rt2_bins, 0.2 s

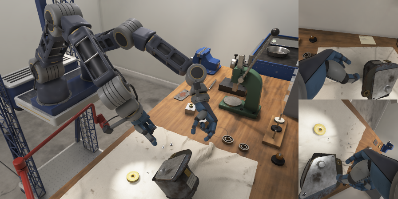R 812 -198 187, 73 3 -68, -50 71 -50, 25, tips 13 12 105, 13 62 106, 5 37 62, -8 34 56. L 920 -72 171, -4 -81 -58, -89 -24 39, 21, tips 13 -16 105, 13 -62 105, 5 -37 62, -8 -34 56. Camera 1123 -674 704, -48 70 -54, 83 56 -1

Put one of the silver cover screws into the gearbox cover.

0 127 136 133 145 135 108 209 128 131 128 128 128 128 128 128 128 128 128 128 124 139 125 153 116 121 221 128 125 128 128 130 128 128 128 128 128 128 128
